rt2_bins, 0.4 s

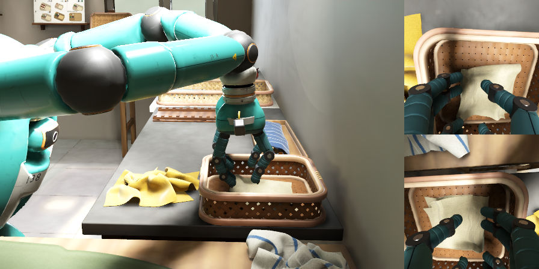R 598 -161 72, 7 0 -100, -100 1 -7, 28, tips 0 -23 145, 12 22 147, -12 22 147. L 596 -68 71, 7 0 -100, 100 -1 7, 28, tips 0 23 146, 12 -22 147, -12 -22 147. Base. Camera 554 -991 391, -4 96 -27, 100 4 0

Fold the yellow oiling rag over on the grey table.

0 121 129 158 128 128 128 195 128 127 128 128 128 128 128 128 128 121 135 158 128 128 128 195 128 129 128 128 127 128 128 128 128 128 128 128
